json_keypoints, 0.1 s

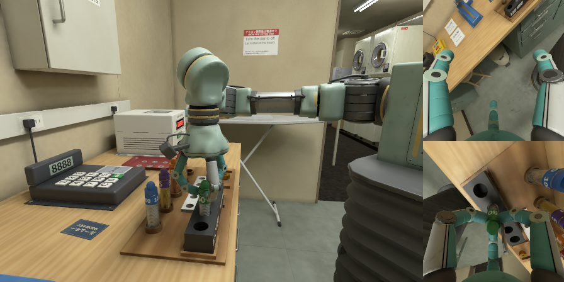R 465 -262 92, 0 0 -100, -12 -99 0, 21, tips 0 -20 132, 16 8 132, -16 9 132. L 379 179 265, 48 -55 -68, -78 -62 -4, 142, tips 0 82 147, 71 -41 147, -71 -41 147. Base. Camera 646 121 308, -44 -86 -23, -89 46 0
{"right": {"points": [465.6, -262.1, 211.6, 467.9, -241.3, 91.7, 462.9, -282.3, 91.6], "thumb": [0.0, -19.8, 131.8], "index": [15.9, 8.5, 132.2], "middle": [-15.9, 8.5, 132.2]}, "left": {"points": [321.8, 245.6, 347.1, 315.9, 128.8, 261.8, 442.5, 229.7, 268.8], "thumb": [0.0, 82.0, 146.6], "index": [71.1, -41.0, 146.5], "middle": [-71.1, -41.1, 146.5]}, "base": [0.0, 0.0, 0.000]}

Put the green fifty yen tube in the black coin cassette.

{"right": {"points": [465.8, -262.4, 219.4, 468.4, -239.1, 99.5, 462.7, -285.0, 99.3], "thumb": [0.0, -22.8, 131.8], "index": [17.9, 10.5, 132.2], "middle": [-18.9, 10.5, 132.2]}, "left": {"points": [321.8, 245.4, 347.2, 315.9, 128.6, 261.8, 442.5, 229.6, 268.8]}}
